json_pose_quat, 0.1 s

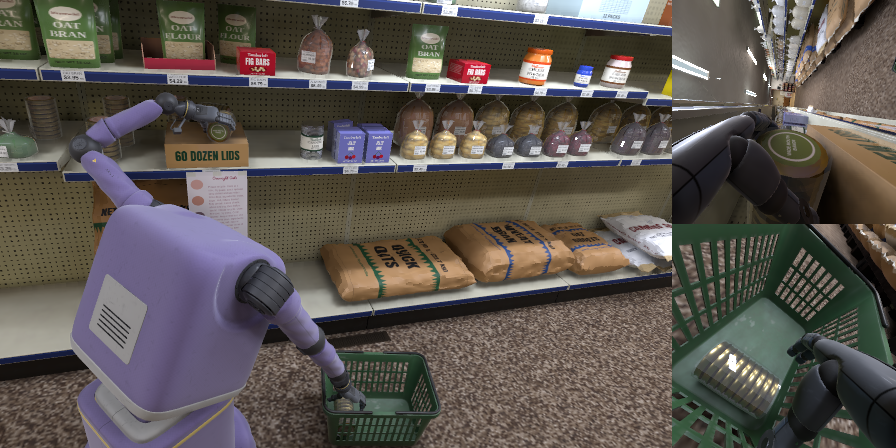R 560 -307 162, -13 21 -97, 61 -75 -25, 83, tips 17 -24 97, 26 105 99, 7 105 99. L 553 368 1070, 73 13 -67, -47 81 -35, 83, tips 18 12 103, 26 -87 106, 7 -87 106. Camera -426 -884 1539, 72 51 -47, 62 -78 9
{"right": {"position": [0.560, -0.307, 0.162], "rotation": [0.124, -0.936, -0.328, 0.027], "gripper": 0.083, "thumb": [0.017, -0.024, 0.097], "index": [0.026, 0.105, 0.099], "middle": [0.007, 0.105, 0.099]}, "left": {"position": [0.553, 0.368, 1.070], "rotation": [0.400, -0.300, 0.864, -0.061], "gripper": 0.083, "thumb": [0.018, 0.012, 0.103], "index": [0.026, -0.087, 0.106], "middle": [0.007, -0.087, 0.106]}}

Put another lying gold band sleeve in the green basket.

{"right": {"rotation": [0.124, -0.936, -0.328, 0.028], "thumb": [0.016, -0.024, 0.097], "index": [0.026, 0.104, 0.099]}, "left": {"position": [0.553, 0.365, 1.074], "rotation": [0.402, -0.300, 0.863, -0.061], "gripper": 0.069, "thumb": [0.018, -0.013, 0.106], "index": [0.026, -0.057, 0.104], "middle": [0.007, -0.070, 0.107]}}
